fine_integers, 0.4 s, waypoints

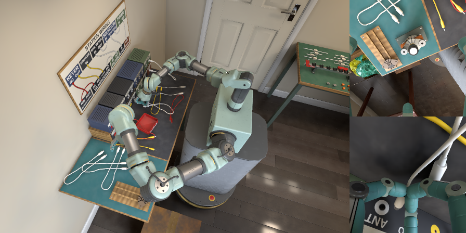R 584 -176 16, 34 -1 -94, -2 100 -2, 1, tips 0 -10 134, 7 3 130, -2 7 131. L 457 282 310, 0 0 -100, 0 -100 0, 142, tips 0 82 147, 71 -41 147, -71 -41 147. Base. Camera 201 659 1190, 9 -55 -83, -97 -23 5
58402,-17565,1619,-365,27940,-270,61,0,-995,13352,703,286,13038,-239,698,13085,45734,28205,31027,31400,16,-27,14210,0,8200,14657,7109,-4105,14653,-7109,-4104,14653,0,0,0

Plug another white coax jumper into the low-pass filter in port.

58272,-18008,1178,-361,27919,-352,895,0,859,11853,-1072,-675,11337,1397,-813,11182,45778,28202,31008,31392,16,-41,14210,0,8202,14656,7109,-4105,14653,-7109,-4104,14653,-7,0,0
